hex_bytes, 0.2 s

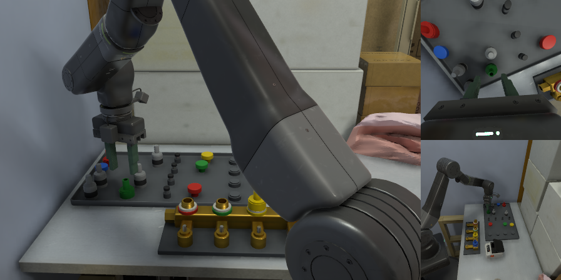R -207 396 782, 0 100 0, 91 0 -41, 47. Base. Camera 1228, 0 39 92, 100 1 0

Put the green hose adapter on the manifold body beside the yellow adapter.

7FE80B7F6800800800937800800800
